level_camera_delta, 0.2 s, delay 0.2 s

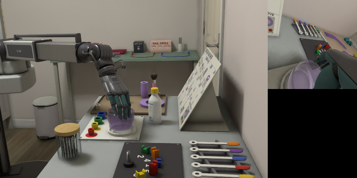R -62 377 1030, 0 100 0, 51 1 -86, 93, tips 14 -9 122, 21 100 120, 4 98 123, -12 95 119, -28 94 102. Base. Camera 466, -1 28 96, 100 4 0

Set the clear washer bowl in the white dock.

R500506501500500498485t501520503i499492502m500492501r500499500l500500500 B500500500
